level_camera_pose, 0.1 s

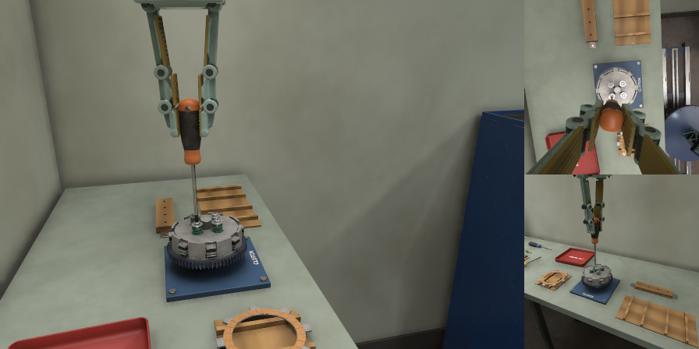R -111 124 630, 0 100 1, 100 0 2, 31. Base. Camera 395, 0 32 95, 100 0 0
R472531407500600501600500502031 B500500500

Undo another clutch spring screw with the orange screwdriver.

R472531407499600500593500537021
